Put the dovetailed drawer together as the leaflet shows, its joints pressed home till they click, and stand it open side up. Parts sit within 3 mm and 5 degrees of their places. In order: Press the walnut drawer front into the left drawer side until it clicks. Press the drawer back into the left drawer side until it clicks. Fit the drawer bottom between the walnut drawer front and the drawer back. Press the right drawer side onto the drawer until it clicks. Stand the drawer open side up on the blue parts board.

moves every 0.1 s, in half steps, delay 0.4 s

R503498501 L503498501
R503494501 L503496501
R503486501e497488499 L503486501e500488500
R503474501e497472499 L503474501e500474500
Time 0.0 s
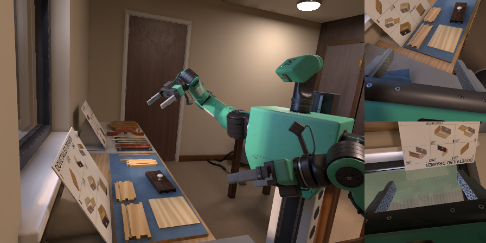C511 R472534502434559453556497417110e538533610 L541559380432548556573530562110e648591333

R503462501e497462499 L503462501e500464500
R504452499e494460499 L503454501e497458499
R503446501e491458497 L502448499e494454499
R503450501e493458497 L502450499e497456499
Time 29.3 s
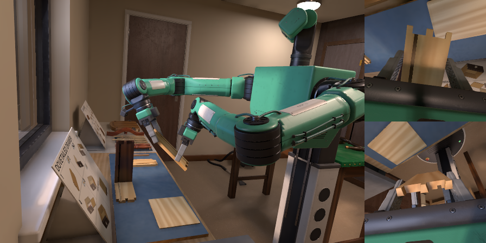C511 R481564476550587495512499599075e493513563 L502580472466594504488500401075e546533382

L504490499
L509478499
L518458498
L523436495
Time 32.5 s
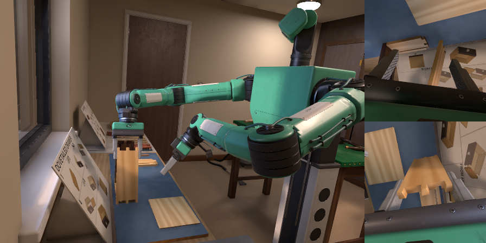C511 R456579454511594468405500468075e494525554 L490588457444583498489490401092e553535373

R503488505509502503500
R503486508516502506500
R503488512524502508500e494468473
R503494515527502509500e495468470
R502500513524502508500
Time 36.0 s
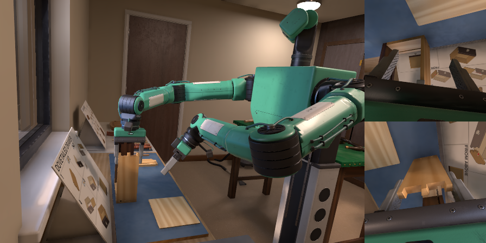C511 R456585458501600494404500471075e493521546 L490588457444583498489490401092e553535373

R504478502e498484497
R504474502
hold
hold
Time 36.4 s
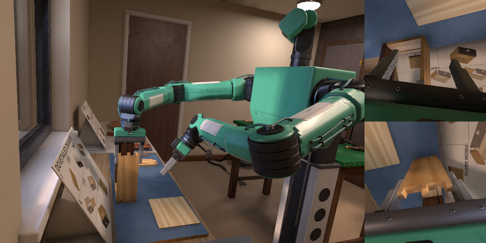C511 R456584458502600494404500471075e492521546 L490589457444583498489490401092e553536373

R502496499
hold
R503496501
hold
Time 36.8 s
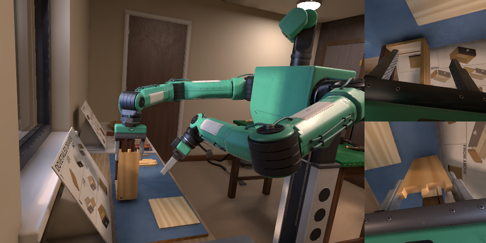C511 R456581459501600494404500471075e492518547 L490588457444583498489490401092e553535373

hold
R502494503
hold
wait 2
R503500501
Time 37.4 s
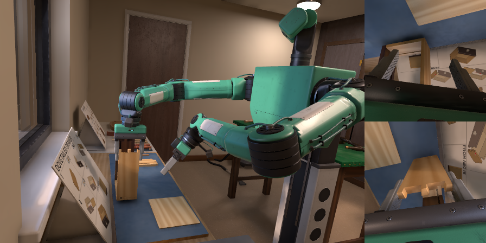C511 R456581458501600494404500471075e492518547 L490588457444583498489490401092e553535373

R503504501
R503508501503500501500
R502510499
R502510499503500501500
R503506501503500501516
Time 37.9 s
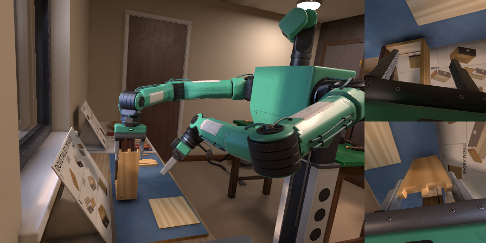C511 R456582459502600494404500471075e492519547 L490588457444583498489490401092e553535373

hold
hold
hold
hold
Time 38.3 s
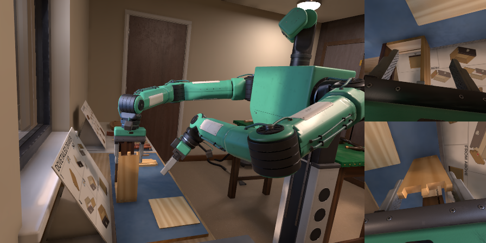C511 R456584458502600494404500471075e492520546 L490588457444583498489490401092e553535373

hold
hold
hold
R503500501
hold
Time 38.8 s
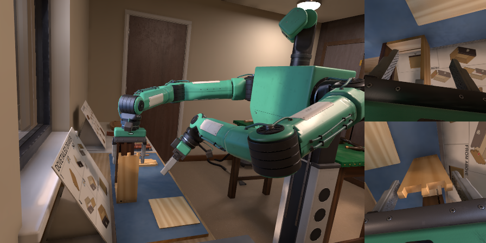C511 R456585458502600495404500471091e492520546 L490588457444583498489490401092e553535373

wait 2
R503482501 L507508496502496496460
R501462502 L511520488504494492460
R499436503 L519540478506490487460
R502420503 L525556469508486480465
R502430503 L529564467509482477500e526536485
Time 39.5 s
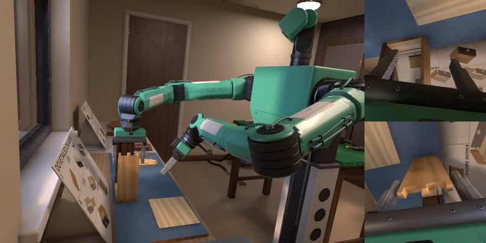C511 R456585459502600495404500471091e492520546 L490588457444583498489490401092e553536373

R502454503e498474497 L529562467509482477500e526536488
R501478502 L521546477506488484500
L512526485503494491500
R503498501 L507512493501496494500
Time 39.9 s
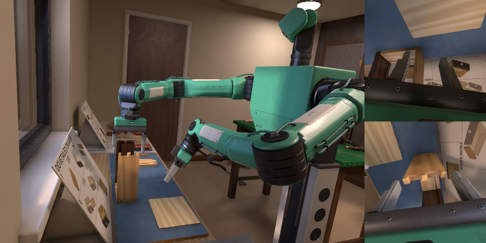C511 R456572459501600495404500471091e492515547 L493597453453588498496495400042e556539370

hold
hold
hold
hold
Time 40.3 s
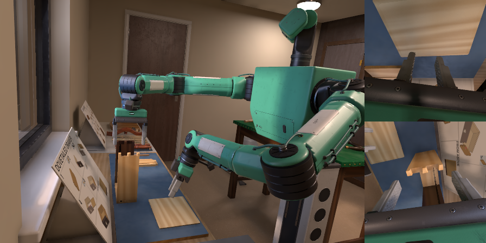C511 R456567459502600495404500471091e492511547 L498608447466594498506500400036e561545368

L501498502
hold
L501498502
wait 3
L499512498
L498528497
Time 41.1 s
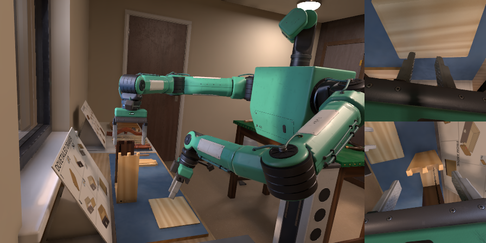C511 R456566459502600495404500471091e492511547 L498608447466594498506500400036e561545368

L497544495
L496552493
L497544495
L501528497
L512518504
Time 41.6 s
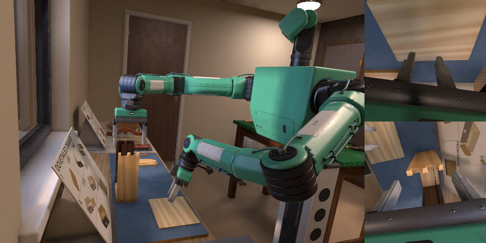C511 R456566459502600495404500471091e492511547 L497614446466594498506500400036e561547369

L524512508
L542506513
L557506518
L561506520
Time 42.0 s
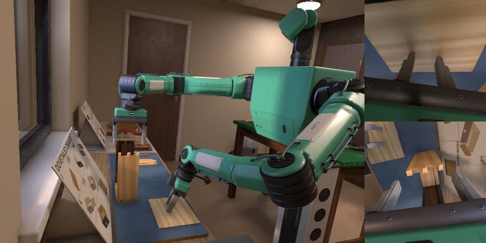C511 R456567459502600495404500471091e492511547 L497622446466594498506500400036e562550370

L557506518
L545506514
L530506509
L518506505
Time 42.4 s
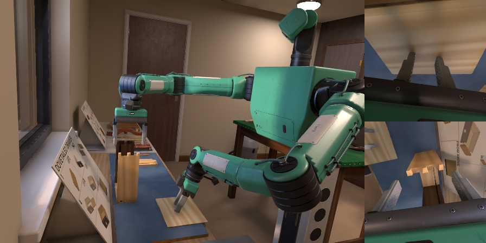C511 R456566459502600495404500471091e492511547 L505622449465594498506500400036e564552369

hold
hold
L507490500
L508472502
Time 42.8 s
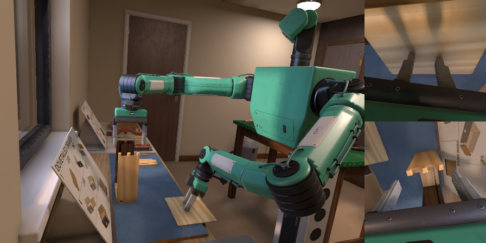C511 R456566459502600495404500471091e492511547 L513622451465594498506500400036e566554369

L504438502e495480492
R503496501498500501460 L505416497
R507494500496498505460 L505410485499500503500
R513490498492496513460 L505416471498500504500
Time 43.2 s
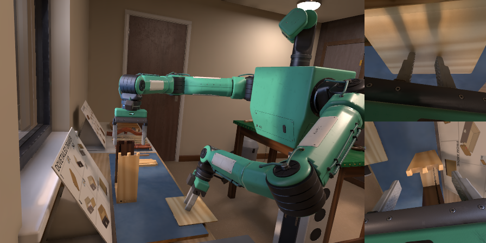C511 R456567459502600495404500471091e492511547 L514620451466594498506500400036e566554369

R529488493484492523475 L503434446497500502500
R546490489478490529500 L501450421497498502500
R569500486478490531500 L499456407495498503500
R586514485479490530500 L500460405495500503500
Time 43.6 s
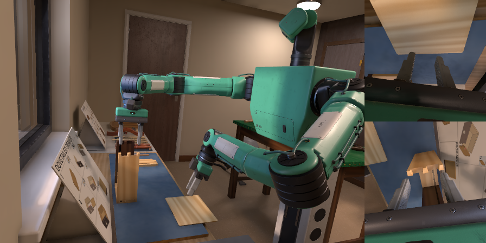C511 R457566459497600492405495469051e492511550 L514601448464593497506499400036e565544363

R591524486481490526500 L499462403496500505500
R591530486485490524500 L499460403
R592534487487492523500 L499462407497498502500
R593536489485494522500e504534495 L499464415495498503500
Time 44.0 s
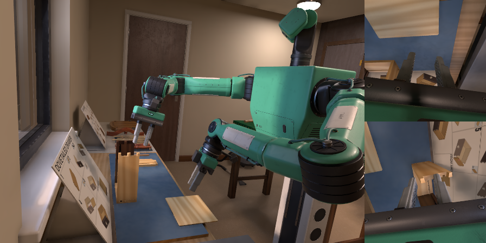C511 R468565457478595477411471465030e492512560 L514592432462592495507497400036e572537353

R592540490485494522500 L500474438
R588542492488494522500 L499482462497500502500
R586546496488494522500 L501492483498500501500
R584548500488494525500
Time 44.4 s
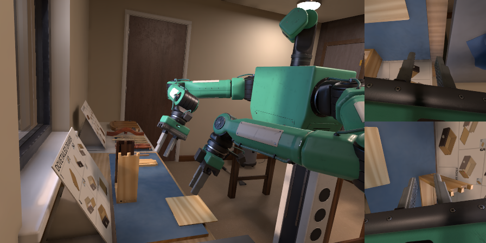C511 R491574453461584463422448465030e494520564 L514582408460591492507495400036e591526339

R584550500486494526500
R582550501484496527500e522578469
R578554506484496530500e528578470
R573558509484496530500e535582477 L501498502
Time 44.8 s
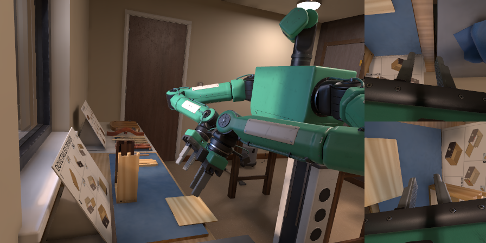C511 R508583452451574455432435467030e495530560 L514580403459591491507494400036e595524337

R568560515483496533500e541582483
R560564523480498535500e543576486
R547566529479498538500e553580511
R535566535478498539500e571590547
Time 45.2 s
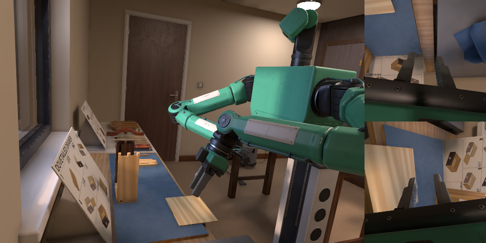C511 R525595452438556445449418473030e500547553 L514580403459591491507494400036e595524337

R521566543479498540500e573580560
R512562547480498539500e569562558
R509546535485498529500e550540539
R505528523490498518500e533524524
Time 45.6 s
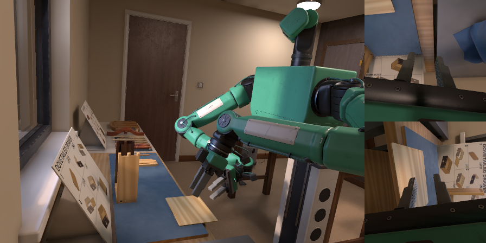C511 R537611458427525437477403488030e515571555 L514580403459591491507494400036e595524337

R502512511494500509500e518512512
Re505504504
hold
hold
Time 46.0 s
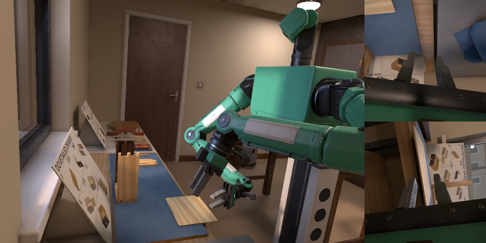C511 R539621465424503435498400498030e525580563 L514580403459591491508494400036e595524337

hold
hold
R498500501
hold
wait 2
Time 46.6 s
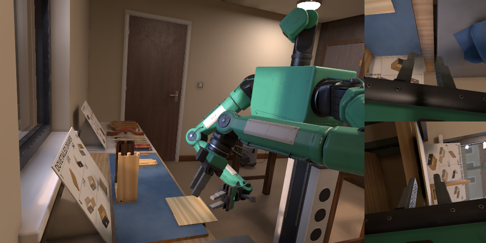C511 R539623466424500435500400500030e528582565 L514580403459591491507494400036e595524337

R492500496
R481500486
R469500475
R460502469
R461502470
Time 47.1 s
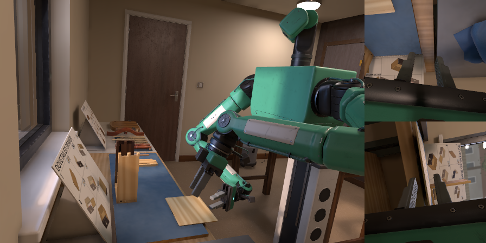C511 R539623466424500435500400500030e528581565 L514580403459591491508494400036e595524337

R472500475e485490481
R484498487
R491498494
hold
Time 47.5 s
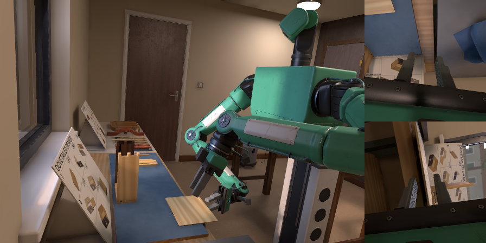C511 R531623460424500435500400500030e525580561 L514580403459591491508494400036e595524337

hold
hold
R501498502500500500470
hold
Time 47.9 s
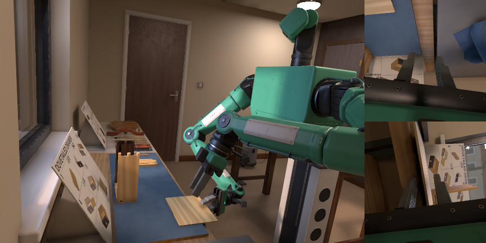C511 R527624457424500435500400500030e524579559 L514580403459591491508494400036e595524337

hold
hold
hold
hold
L498490511503496498500
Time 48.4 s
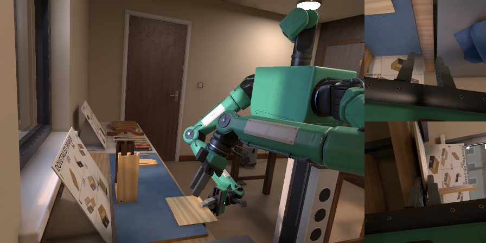C511 R527623457424500435500400500005e524579560 L514580403459591491508494400036e595524337

L492478524509490492500
R504490502 L485462543515484483500
R508478504 L477448560520476475500
R512460507497500499500 L475440571522472471500
R510444508491500497500e489486512 L476436576522470469500
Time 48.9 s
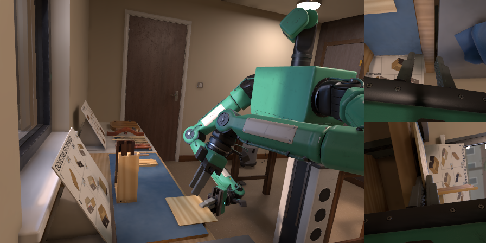C511 R527623457424500435500400500005e524579560 L513578405462592493511497401036e592524338

R502432506475498488500e484482515 L476434576520470465500
R488426503458496480500e484480523 L474434574519470464500
R473426503441494472500e487478528 L474434574517470465500
R466426503430490462500e488478529 L476432573515470464500
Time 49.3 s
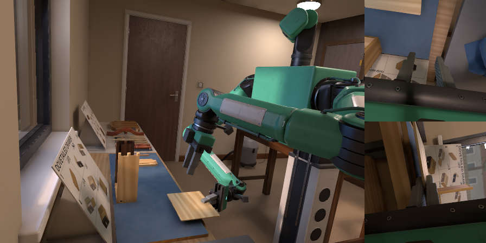C511 R529617458424500435499400501005e523578561 L508568417479598501528507404036e579521344

R463424503426486460500e488478529 L477434570512470463500
R462422501425484463500e488478525 L478442565510474467500
R462424501427480462500e487476523 L484456549506482477500e461468547
R465426501429478461500e485476522 L493472529503488486500e479462526
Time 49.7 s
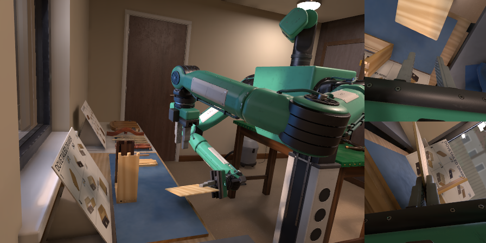C511 R525602458425490434479409536005e520574566 L502553434505599514552509415036e562517357

R467428500433476463500e488476518 L499484513501494494500e490476511
R469434501438476467500e488478515
R477450501453482476500
R486468500471488485500
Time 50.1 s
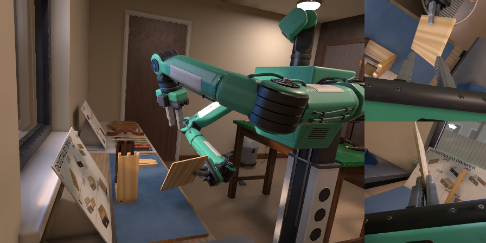C511 R515583459429473434446459574005e517568573 L497541447525594523568500427036e549508371

R494484502487494494500
hold
hold
hold
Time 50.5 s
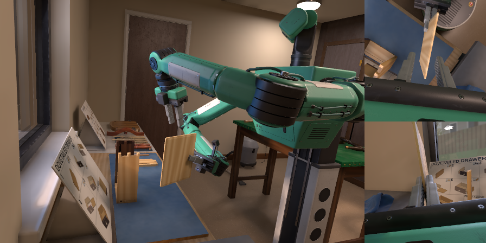C511 R509572459432463436432499573005e515565576 L497541447525594523568500427036e549508372

hold
hold
R505498497 L503500498
hold
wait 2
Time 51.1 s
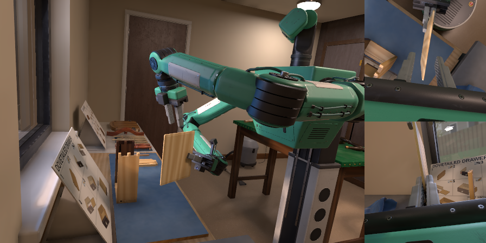C511 R509572459433463436431500573005e515564576 L497541447525594523568500427036e549508372

L506508501
L508518504500498500500
L513536508
L518548510501498502500
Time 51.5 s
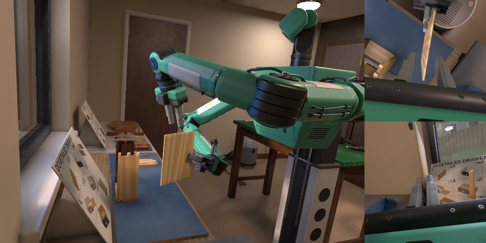C511 R510572458433463436431500573005e515565576 L497541447525594523568500427036e549508371

L518548510
R503498501 L515542509501500502500
L510528508
L506514506
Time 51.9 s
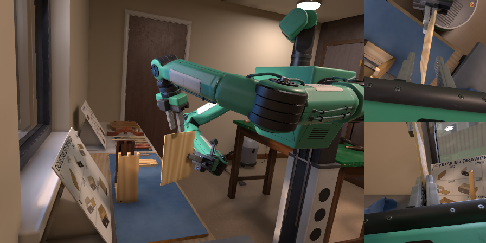C511 R510572458433463436431500573005e515565576 L499547448525594524569500428036e549510371

hold
hold
L503498498500500500464
hold
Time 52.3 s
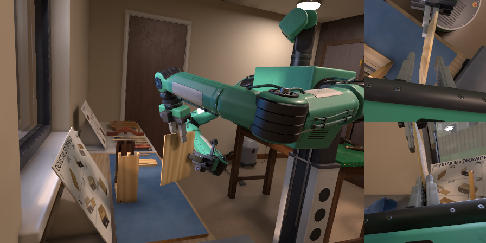C511 R510572459433463436431500573005e515565576 L501556450524594524569501428036e550516370

hold
hold
L501498502
hold
hold
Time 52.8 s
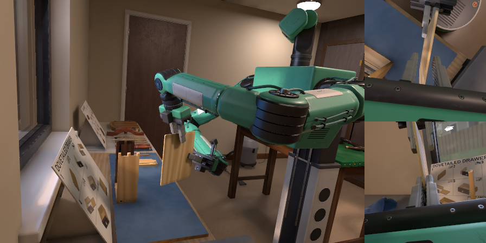C511 R510572459433463436431500573005e515565576 L501556450524594524569501428015e551516370

hold
R503498498500498500525
hold
hold
hold
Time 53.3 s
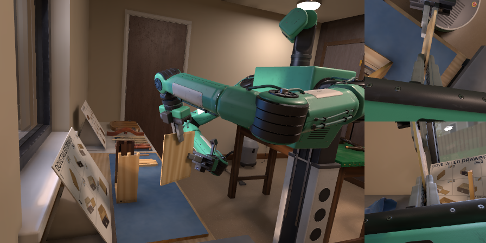C511 R509572459432463437432500573005e515565576 L501556450524594524569500428005e550516370

R507502507
R518508517
R534516530e513506516
R551524545e518510524
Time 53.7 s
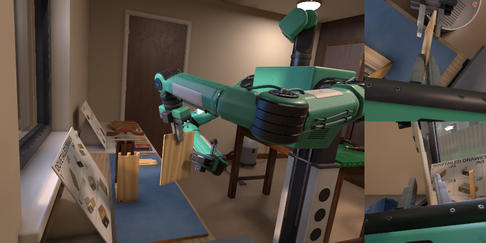C511 R510572458433463436431500572030e515565576 L501556450524594524569501428005e550516370

R552526547e523512528
R537520535e519510521
R522510519
R509502506
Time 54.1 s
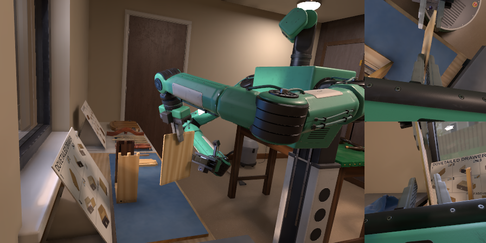C511 R515574463433463436431500572030e517565578 L501556450524594524569501428005e550516370

L498492501500498500500
L492482505500492500500
R503498501 L477468513498484501500
L460448519497476502500
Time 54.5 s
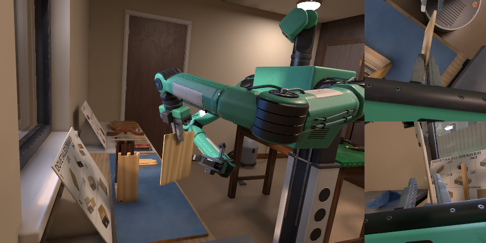C511 R522579470433463436431500572030e521568583 L501556450524594524569501428005e550516370

L446436523497470502500
L438434529497464502500
L433436529497460502500
L430438532498458504500
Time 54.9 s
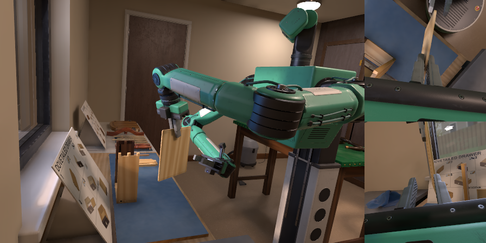C511 R522578470433463436431500572030e521568583 L495549452521594526577500437005e548512373

L427442534498456504500
L422450534499454503500
L418460535501452502500
L414472537502448503500
